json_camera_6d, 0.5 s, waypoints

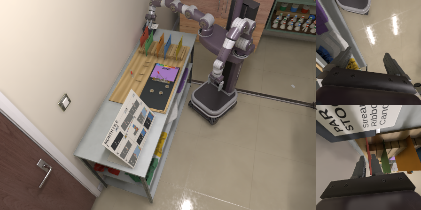R -92 -752 2219, -22 95 21, 95 26 -19, 20. L 436 -151 1757, 7 58 81, 65 59 -48, 94. Base. Camera 1482, -6 -58 -81
{"right": {"position": [-0.092, -0.752, 2.219], "rotation": [0.237, -0.155, 0.959, 0.947, 0.255, -0.193], "gripper": 0.020}, "left": {"position": [0.436, -0.151, 1.757], "rotation": [0.755, -0.561, 0.340, 0.653, 0.590, -0.475], "gripper": 0.094}, "base": [0.000, 0.000, 0.000]}

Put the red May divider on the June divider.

{"right": {"position": [-0.096, -0.732, 2.222], "rotation": [0.243, -0.153, 0.958, 0.947, 0.250, -0.201], "gripper": 0.020}, "left": {"position": [0.436, -0.151, 1.758], "rotation": [0.755, -0.561, 0.340, 0.653, 0.591, -0.474], "gripper": 0.094}, "base": [0.000, 0.000, 0.000]}
